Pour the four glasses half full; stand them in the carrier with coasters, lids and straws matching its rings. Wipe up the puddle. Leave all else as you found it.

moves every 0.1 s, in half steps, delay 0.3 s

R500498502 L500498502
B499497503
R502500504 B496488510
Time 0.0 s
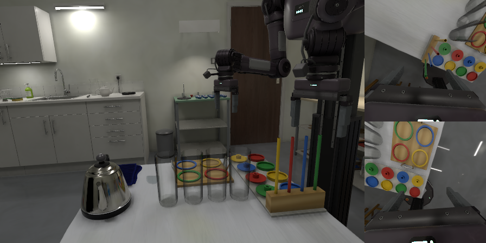C514 R543548483500600500456500590110e618506530 L583546387500600500456500590110e647448363

L502498506 B493477519
B490466528
B488456536
B486447543
B485442548
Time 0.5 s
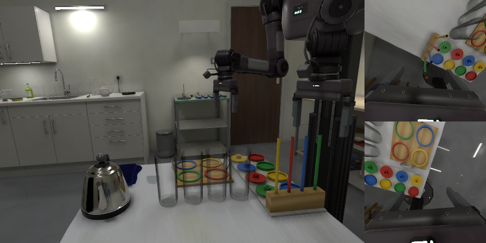C514 R543548484500600501452499588110e617506534 L587546390500600501452499588110e650448368

B484439550
B484439551
B484440550
B485443548
B486449543
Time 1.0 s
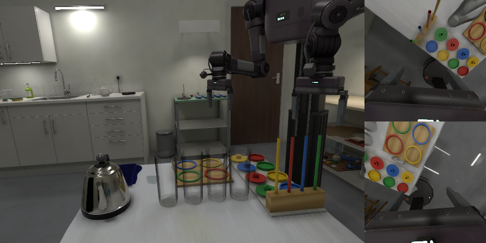C514 R538548497500600500438500578110e603506556 L598546412500600500438500578110e663448399

B488457536
B491466528
B493476520
R504498496 L504500496 B496488511
B500495504
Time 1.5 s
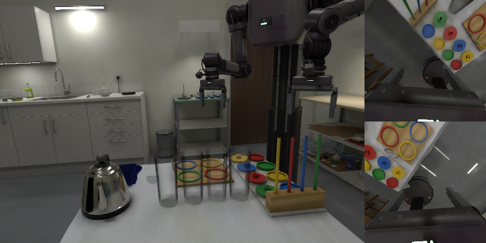C514 R532548507500600500426500567110e585506577 L605546433500600500426500567110e673448432

B504495503
B508489507
B513482512
B518475515
B521469518
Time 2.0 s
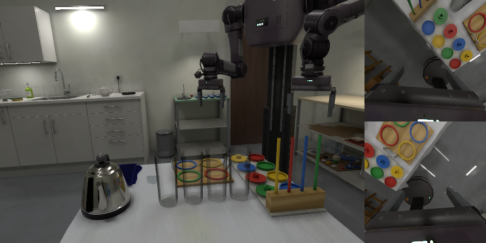C514 R531547508500600500423500564110e580506580 L606546435500600500423500564110e673448440

B525464521
B528459525
B532456527
B534453530
B537450531
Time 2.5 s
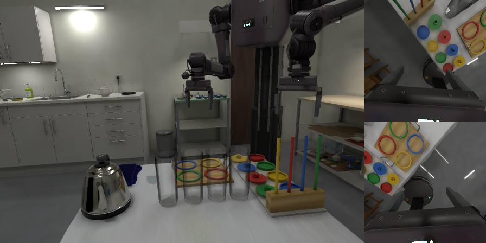C514 R514547502500600500419500559110e561506579 L594546436500600500419500559110e662448444

B539447533
B540445534
R498500502 B541443535
B541443535
B541444535
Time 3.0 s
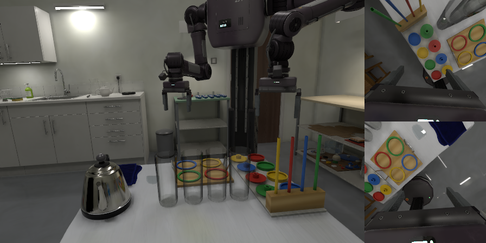C514 R488547490500600500413500549110e526506572 L575546434500600500413500549110e643448450

B541445535
B540446534
B538448532
B536450530
B533454528
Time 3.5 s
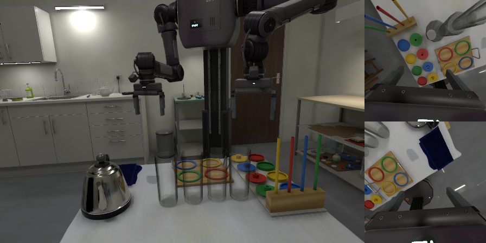C514 R460548474500600500407500536110e487506560 L554546430500600500407500536110e619448455

B530458526
B527463523
B523468520
B519473517
B515478514
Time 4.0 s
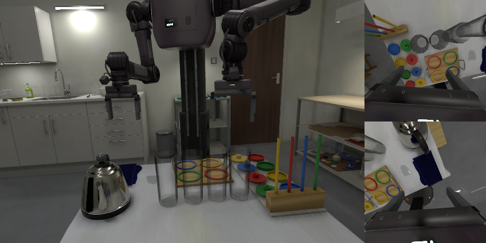C514 R438548457500600500403500526110e455506546 L537546424500600500403500526110e599448456

B511484510
B506491506
hold
hold
hold
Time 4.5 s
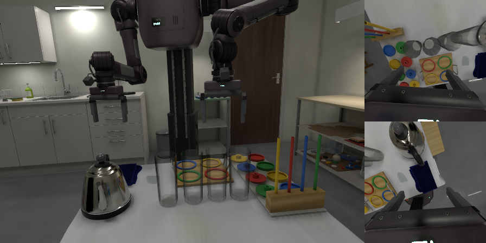C514 R429548448500600500402500521110e440506537 L529546420500600500402500521110e588448456

hold
hold
hold
hold
hold
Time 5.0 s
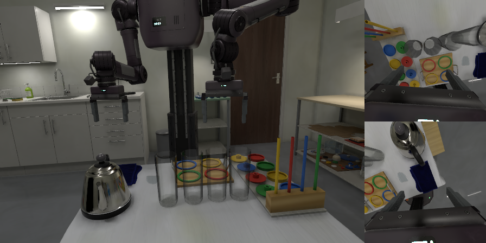C514 R430547448500600500402500520110e439506536 L530546420500600500402500520110e588448456

hold
L517498509484500503460
L533498516468500506460
L544496521462500507460
L544496521462500507500
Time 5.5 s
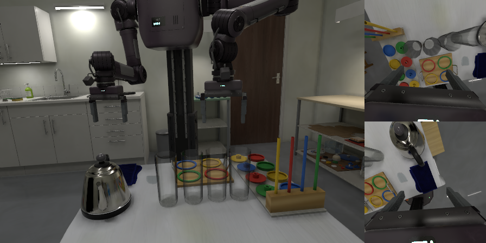C514 R429548448500600500402500521110e439506536 L530546420499600498402500521110e588448456

L539496517465500508460
L537494515465500508460
L537494515463500509460
L537494517463500509473
L539492519462500507500
